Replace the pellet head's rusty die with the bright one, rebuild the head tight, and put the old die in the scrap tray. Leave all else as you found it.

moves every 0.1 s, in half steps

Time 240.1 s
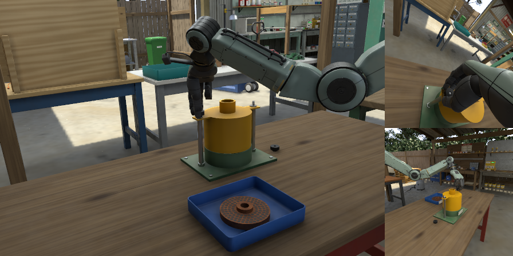C518 R505563488499600500498500600021t518536648i531571649m508580651r486550569e587536430

hold
hold
hold
R510498501
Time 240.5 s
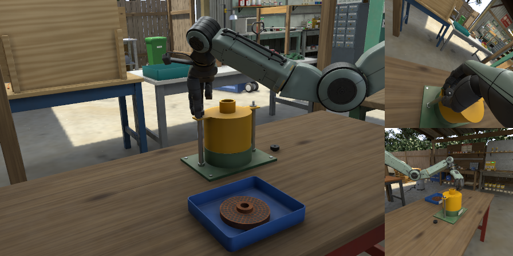C518 R505563488499600500498500600021t519536648i531571649m508580650r486551568e587537430

hold
hold
hold
hold
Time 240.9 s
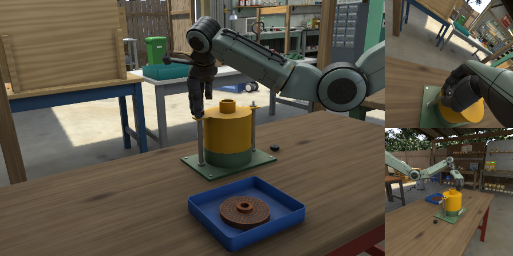C518 R505563488499600500498500600021t520536648i531571649m508579650r486551568e587536430

hold
hold
hold
hold
